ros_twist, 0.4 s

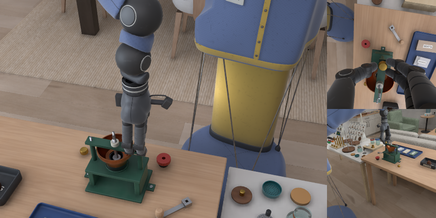R 724 -123 184, 0 0 -100, 97 25 0, 21, tips 0 -22 175, 15 21 178, -15 21 178. Camera 1332 227 925, -68 -31 -67, -41 91 0

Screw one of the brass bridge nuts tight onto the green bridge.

twist: {linear: {x: 0.004, y: -0.004, z: 0.002}, angular: {x: 0.00, y: 0.00, z: 1.57}}
gripper: {position: 0.021}
thumb: {thumb_x: 0.000, thumb_y: 0.000, thumb_z: 0.000}
index: {index_x: 0.000, index_y: 0.002, index_z: -0.001}
middle: {middle_x: 0.000, middle_y: 0.000, middle_z: 0.000}
